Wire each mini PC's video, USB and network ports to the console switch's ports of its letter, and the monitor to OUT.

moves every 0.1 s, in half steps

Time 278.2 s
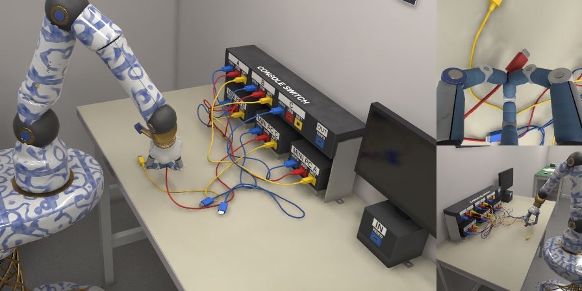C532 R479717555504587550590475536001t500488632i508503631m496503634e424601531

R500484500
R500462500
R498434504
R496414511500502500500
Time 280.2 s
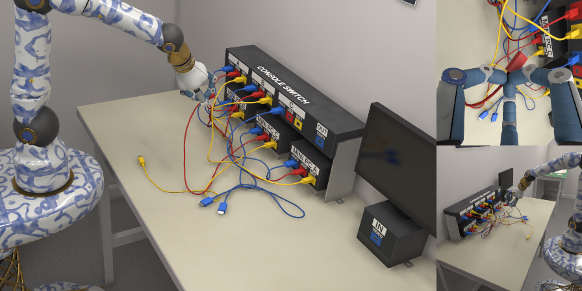C532 R506679580542585534587474458001t500488633i509503632m496503634e406597540

R604512454500540497500
R605512452500540497500
R599512460499536496500
R590512469499530496500
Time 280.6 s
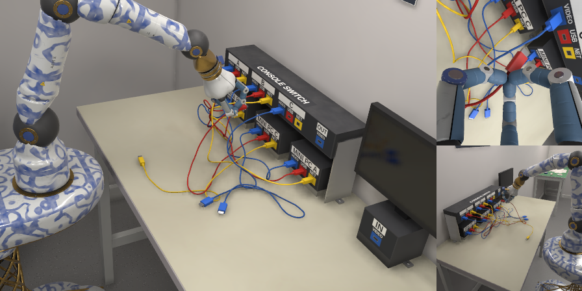C532 R527680571550584521572473436001t500488633i509503632m496503634e422600538

R579514481499524496500e562522502
R569516491500516497500e557524504
R561520503500510497500e554526511
R555520515e552526515
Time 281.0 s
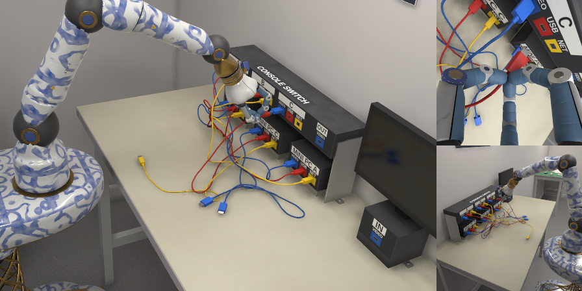C532 R542683569554583515563473427001t500488633i509503632m496503634e434605540

R546518520499502498500e546524512
R536516517
R522508508t500509494i489495492m514491487
R508502504t500508495i491497494m512493490
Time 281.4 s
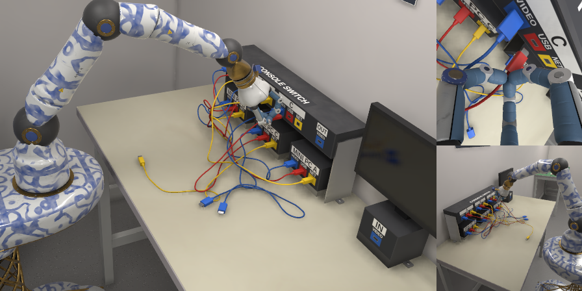C532 R550686573554583514562472427001t500488633i509503632m496503634e442609542

hold
hold
hold
R504500499
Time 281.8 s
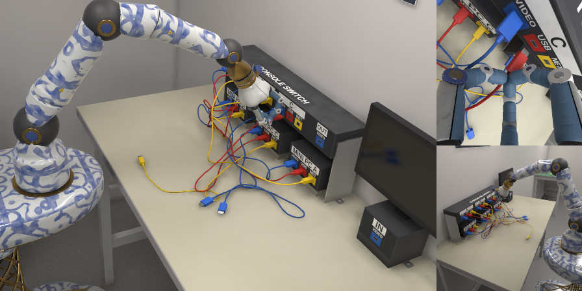C532 R550686573554583514562472427001t500488633i509503632m496503634e442609542

R508500501
R511500501
R510498503
R510500503
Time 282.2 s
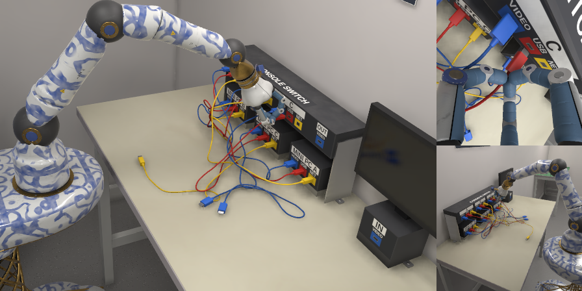C532 R552686573554583514562472427001t500488633i509503632m496503634e443610542

R511502501
R511502501
R510502500
R510502503503502500500
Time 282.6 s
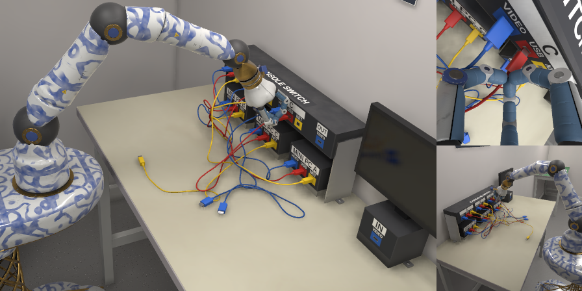C532 R554687574554583514562472427001t500488633i509503632m496503634e445612542

R510500503504502502500
R509500505507504502500t500506496i493497495m511493491
R511500507508504504500t500507495i491497494m512493490
R513498507t500508495i490496493m513492489
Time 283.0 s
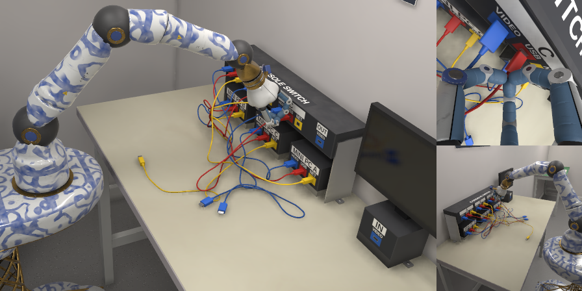C532 R556687574552584517561477424001t500488633i508503632m496503634e447613542

R516500508503502500500t500509494i489495492m515491487
R517500509t500511493i488495491m516491486
R517500509i488495490m517491485
R517502509
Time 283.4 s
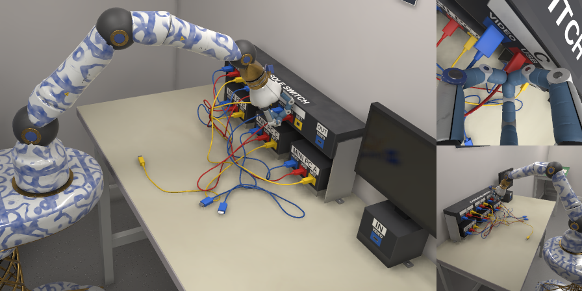C532 R557687575552584517561478424001t500487633i507502631m495502634e449615542

R519498508
R523498510502500499500
R524498511t500512492
R528498513
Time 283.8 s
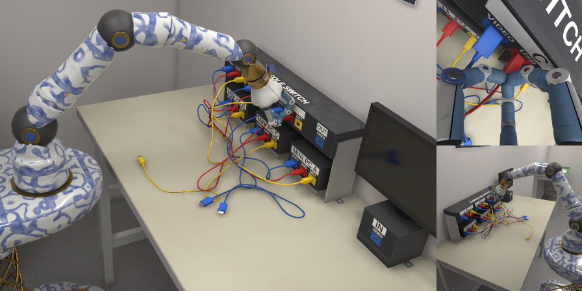C532 R558687575552584517561478424001t500486633i506502631m494501634e450616542

R504502502500500500500
Ri489496492
R505502503
hold
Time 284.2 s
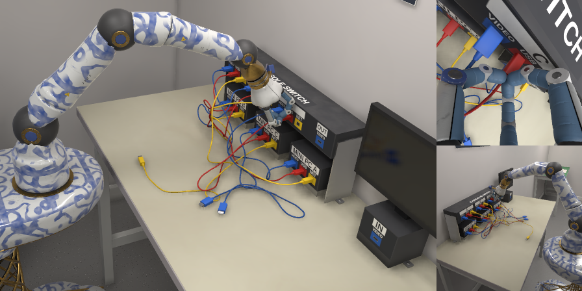C532 R558687575551584517561478424001t500487633i507502631m494501634e450615542

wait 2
R504500505500502497500t500511492i490496492m517492486
R502500503t500506495i496500496m509497492
R498498501t500499498i504504500m497504497
R493496498t500496499i508507501m491507498
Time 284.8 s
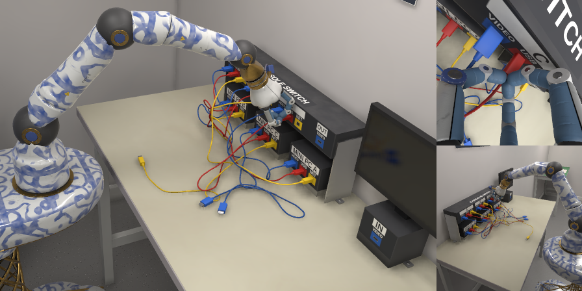C532 R557687575552583517561477424002t500487633i507503631m494503633e449615542

R482488494t500495500i508506502m490507499
R470482488
R455472479t500499500m497502501
R442466472501496502500
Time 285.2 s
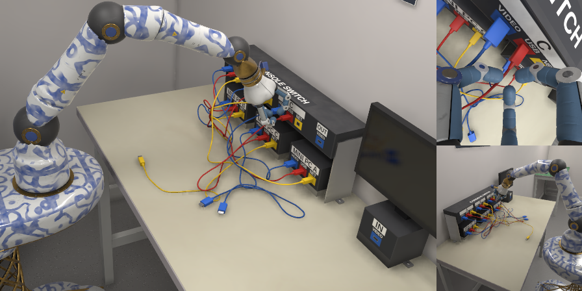C532 R552684572553583517560477424019t500482632i515509632m485509632e443610541

R422474470501480502500
R408492471498462501500
R398508474496446501500
R395518476496434501500
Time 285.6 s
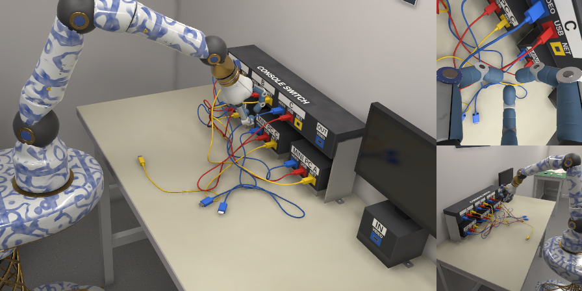C532 R533681567548583528577476441019t500483632i515509632m485509633e428602533

R397524480497430502500
R397526480497430502500
R395526481496428501500
R394526482496426501500
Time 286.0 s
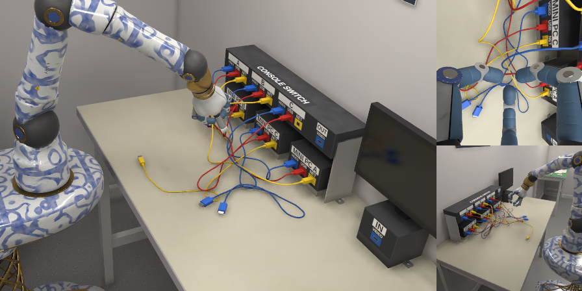C532 R510686563529585545596475485019t500483632i515509632m485509633e418599528

R394526482496426501500
R397526482497428500500
R395526481497428500500
R397526482497428500500
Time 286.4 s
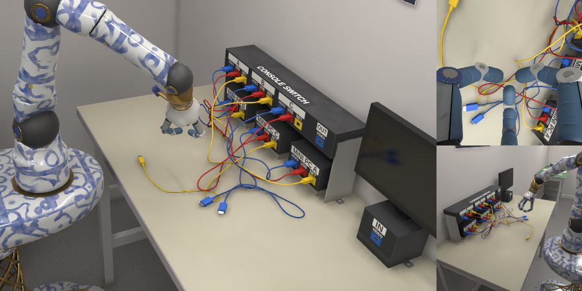C532 R487692559505586551590473536019t500483632i515509632m485509633e413598529

R406530485497434500500
R419538491497444500500
R442552498498460501500
R465562505498476501500e531510465
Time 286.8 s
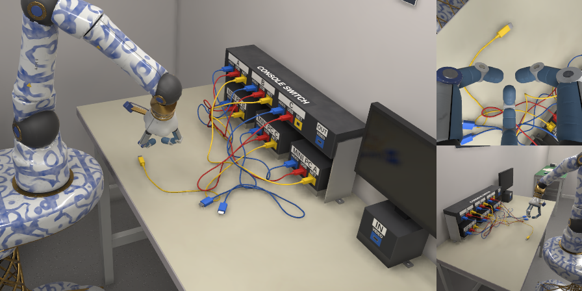C532 R470700557486586548569473568019t500483632i515509632m485509633e413598529

R483560508e534512463
R493546508498498501500e529512472
R497524505
R500508503
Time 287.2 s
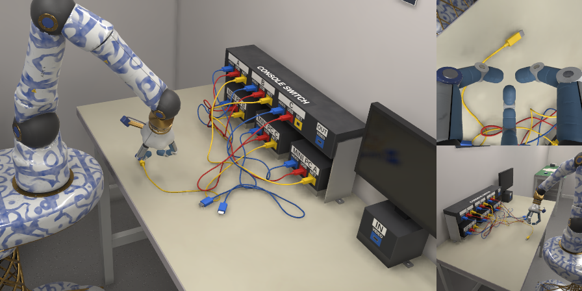C532 R468710559483586547566474571019t500483632i515509632m485509633e419600522

R500500500
hold
hold
hold
R492514509
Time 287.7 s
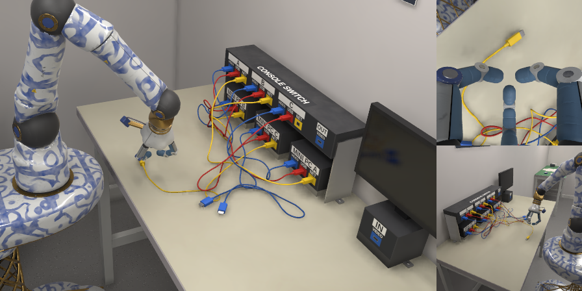C532 R467710559483587547566474571019t500483632i515509632m485509633e419600523

R484532518
R474550528
R468558533500502503500
R471552528
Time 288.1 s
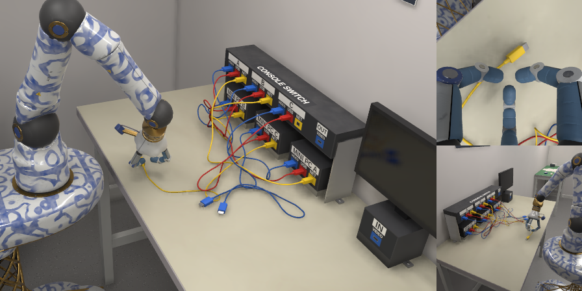C532 R462721565482586547566475570019t500483632i515509632m485509633e424602520

R481538521
R488526514
R493520511
R496518508
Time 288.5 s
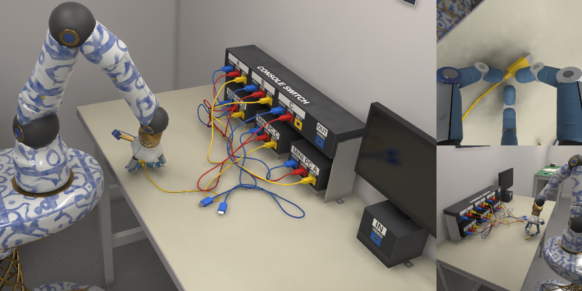C532 R459727568483586547567475570019t500483632i515509632m485509633e429605518

R497518505
hold
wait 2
R500504503i500499500
R500506503t500503500m502498500
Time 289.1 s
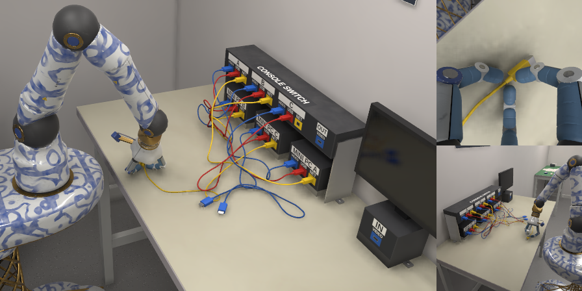C532 R459728568483586547567475570018t500483632i515509632m485509632e431606517

Rt500505501i500500501m504497501
R500506503
Rt500504500m504497500
Rt500504500i501500501m504497500
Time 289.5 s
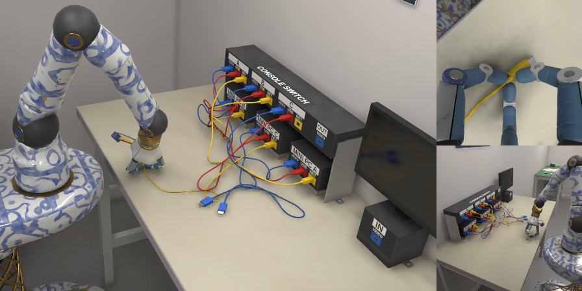C532 R459729569483586547567475570012t500488633i515509632m490506633e432606517

Rt500504500m504497500
Rt500504500m500499500
Rt500501499i499499500m502498498
Rt500503497i495498498m505496496
R500500503
R500494500t500503498
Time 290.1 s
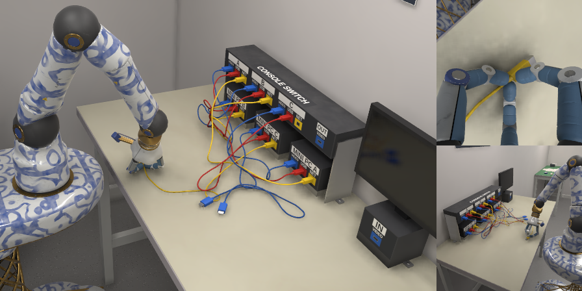C532 R459729569483586547567475570008t500491632i515508630m492505632e432606517

R500484497
R501474494
R504462492
R504456489
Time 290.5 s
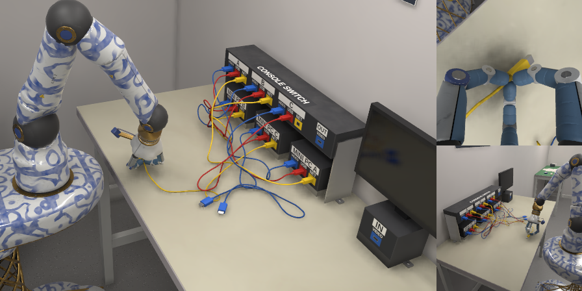C532 R460724568483587547567475570005t500491632i512507630m492505632e426603520

R503460490
R504468492
R503482495
hold
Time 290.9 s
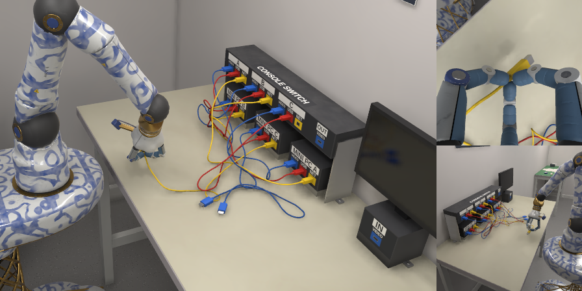C532 R460717566483587547567475570005t500491632i512507629m492505632e420600523

hold
hold
R500480500
R498458501
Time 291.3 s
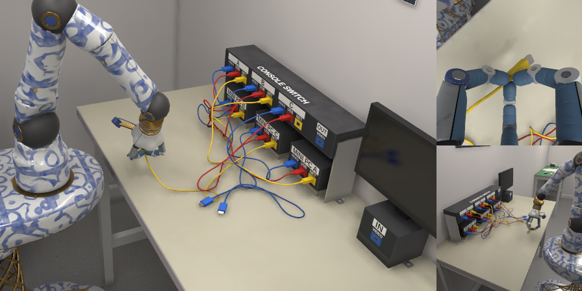C532 R460714566483587547567475570005t500491632i512507629m492505632e419600525

R498430507500502500500
R497412515500504500500
R490418546500512500500
R484438579501520502500
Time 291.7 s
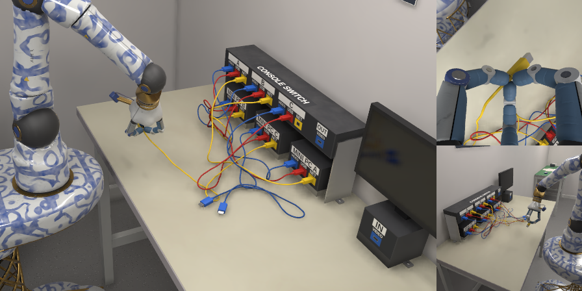C532 R459698572486587547571475566005t500491632i511507629m492505632e403596540

R481458602503526500500e427506578
R479472611503528500500e428512573
R481480615503532500500e433516561
R495478609504538502500e443516548
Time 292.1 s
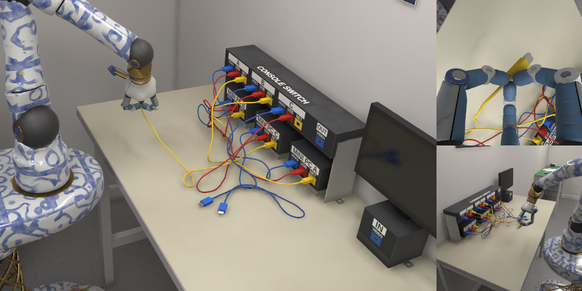C532 R456692595497587549584476549005t500491632i511507629m492505632e388598555

R529476579506548501500e469512532
R569476539504554499500e501504520
R592480494506552498500e531496501
R600486459506542498500e549490481
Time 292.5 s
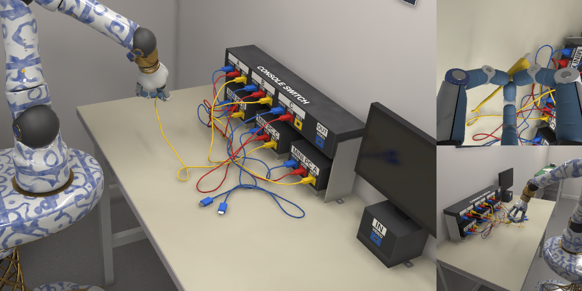C532 R470688601515586549595474516005t500491632i511507629m492505632e387600560

R601488440506536498500e562488466
R598490440504534499500e562488453
R583492450502528499500e556490448
R568496457502524499500e551492432
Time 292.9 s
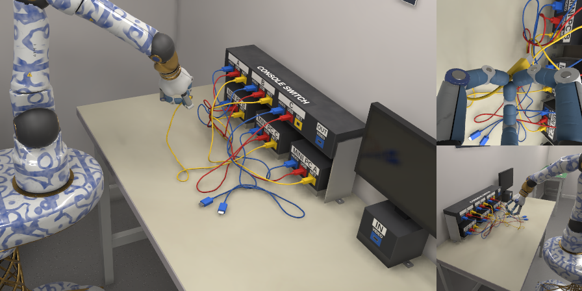C532 R489686589525585546597474495005t500491632i511507629m492505632e400597551

R559494458500522497500e557496378
R569490455502524496500e563506363
R587488449505528496500e563516406
R596494447503532498500e558516454
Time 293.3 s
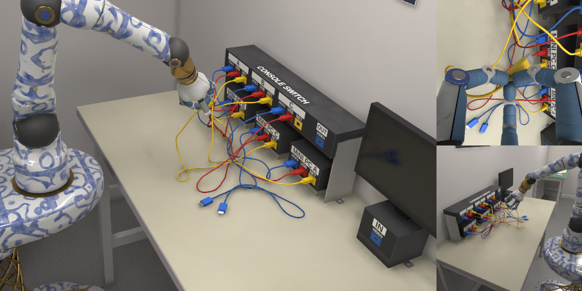C532 R505685579534584543594473477005t500491632i511507629m492505632e413598527

R598494443500532497500e551516475
R597492439500532497500e550516483
R597492439500534497500e547518488
R595492443500532497500
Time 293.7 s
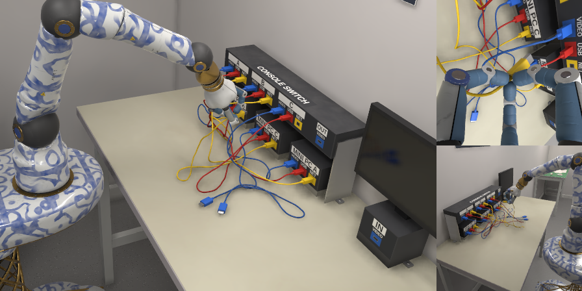C532 R526683567544583534585473456005t500491632i511507629m492505632e424602522

R591494448500530497500
R584496461499526496500
R574500477499520496500
R563508496500512497500
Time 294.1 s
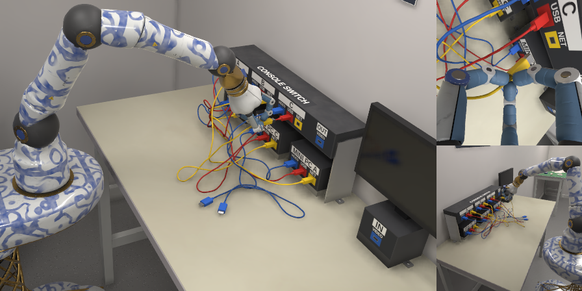C532 R543683560550582527577472443005t500491632i511507629m492505632e435607522

R558514512
R552514520
R543514519499502498500
R528510513
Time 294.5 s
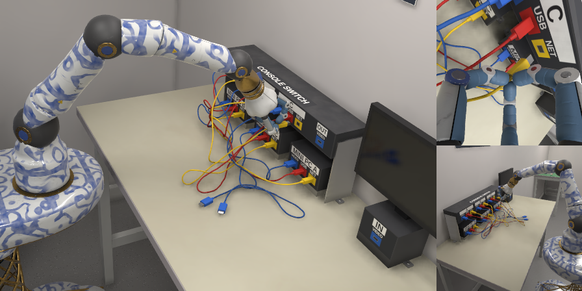C532 R553686563551582526576472441005t500491632i511507629m492505632e446613525

R512504508
hold
hold
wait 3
R499498498
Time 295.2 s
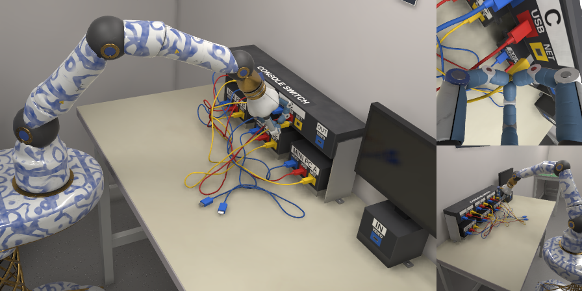C532 R554686564551582526576471441005t500491632i511507629m492505632e447614525

hold
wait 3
R506498501
R510500503
R511500504
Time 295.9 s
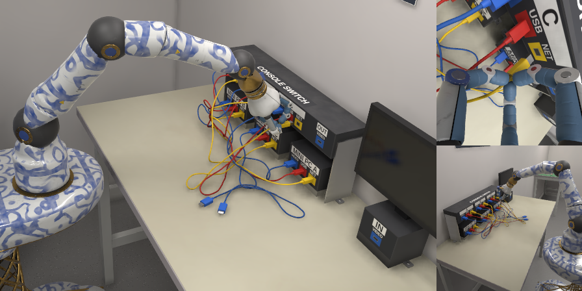C532 R555686564551582526576471441005t500491632i511507629m492505632e448614525

R511500504
R511502501
R510502500
R510502500
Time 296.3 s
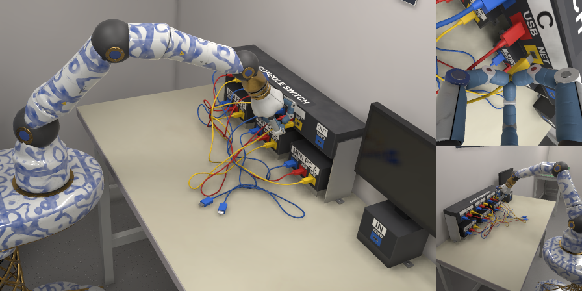C532 R557687564551582526576471441005t500491632i511507629m492505632e450616526

R510502503
R511502504
R508500504500502500500
R508500504501504502500
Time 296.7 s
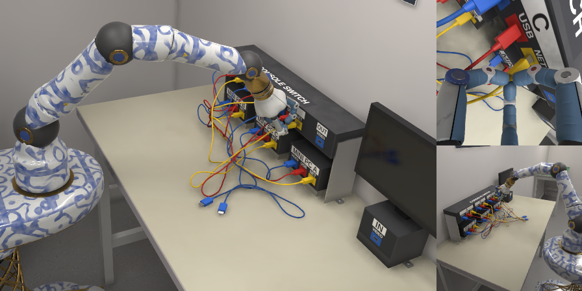C532 R559687565551582526575471441005t500491632i511507629m492505632e451617527

R509498505t500503498i500499500m505496496
R511498507500502503500t500504498i499499500m506496496
R512498508500502503500t500505497i498498499
R515500509m507495495
